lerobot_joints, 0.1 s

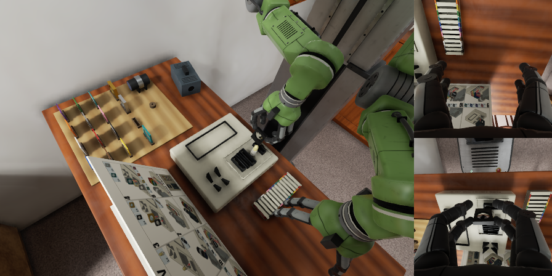R joints -61 -37 62 71 41 -126 15, 229 47 129, 0 -10 -99, -1 99 -10, 35, tips 18 -26 147, 18 25 147, -18 26 147, -18 -26 147. L joints 20 -17 28 98 54 -140 -55, 382 305 151, 0 0 -100, -1 100 0, 126, tips 18 74 147, 18 -74 147, -18 -74 147, -18 74 147. Torso joints 811. Base. Camera 628 192 623, -39 -38 -83, -78 63 8
{"right_j1.pos": -61.3, "right_j2.pos": -37.1, "right_j3.pos": 61.6, "right_j4.pos": 71.1, "right_j5.pos": 41.2, "right_j6.pos": -125.6, "right_j7.pos": 14.8, "right_grip.pos": 28, "right_thumb_x.pos": 18.4, "right_thumb_y.pos": -25.6, "right_thumb_z.pos": 146.9, "right_index_x.pos": 18.4, "right_index_y.pos": 25.2, "right_index_z.pos": 146.7, "right_middle_x.pos": -18.4, "right_middle_y.pos": 26.4, "right_middle_z.pos": 146.6, "right_ring_x.pos": -18.4, "right_ring_y.pos": -25.9, "right_ring_z.pos": 146.7, "left_j1.pos": 19.6, "left_j2.pos": -16.7, "left_j3.pos": 27.8, "left_j4.pos": 97.6, "left_j5.pos": 53.9, "left_j6.pos": -139.9, "left_j7.pos": -55.3, "left_grip.pos": 100, "left_thumb_x.pos": 18.4, "left_thumb_y.pos": 74.0, "left_thumb_z.pos": 146.6, "left_index_x.pos": 18.4, "left_index_y.pos": -74.1, "left_index_z.pos": 146.5, "left_middle_x.pos": -18.4, "left_middle_y.pos": -74.1, "left_middle_z.pos": 146.5, "left_ring_x.pos": -18.4, "left_ring_y.pos": 74.1, "left_ring_z.pos": 146.5, "t1.pos": 811.3, "forward.pos": 0.0, "left.pos": 0.0, "turn_left.pos": 0.0}

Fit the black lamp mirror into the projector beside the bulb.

{"right_j1.pos": -61.3, "right_j2.pos": -37.1, "right_j3.pos": 61.6, "right_j4.pos": 71.1, "right_j5.pos": 41.2, "right_j6.pos": -125.6, "right_j7.pos": 14.7, "right_grip.pos": 28, "right_thumb_x.pos": 18.4, "right_thumb_y.pos": -25.6, "right_thumb_z.pos": 147.0, "right_index_x.pos": 18.4, "right_index_y.pos": 25.5, "right_index_z.pos": 146.7, "right_middle_x.pos": -18.4, "right_middle_y.pos": 19.2, "right_middle_z.pos": 145.5, "right_ring_x.pos": -18.4, "right_ring_y.pos": -19.2, "right_ring_z.pos": 145.4, "left_j1.pos": 19.6, "left_j2.pos": -16.7, "left_j3.pos": 27.8, "left_j4.pos": 97.6, "left_j5.pos": 53.9, "left_j6.pos": -139.9, "left_j7.pos": -55.3, "left_grip.pos": 100, "left_thumb_x.pos": 18.4, "left_thumb_y.pos": 74.0, "left_thumb_z.pos": 146.6, "left_index_x.pos": 18.4, "left_index_y.pos": -74.1, "left_index_z.pos": 146.5, "left_middle_x.pos": -18.4, "left_middle_y.pos": -74.1, "left_middle_z.pos": 146.5, "left_ring_x.pos": -18.4, "left_ring_y.pos": 74.1, "left_ring_z.pos": 146.5, "t1.pos": 811.3, "forward.pos": -0.1, "left.pos": 0.0, "turn_left.pos": 0.0}
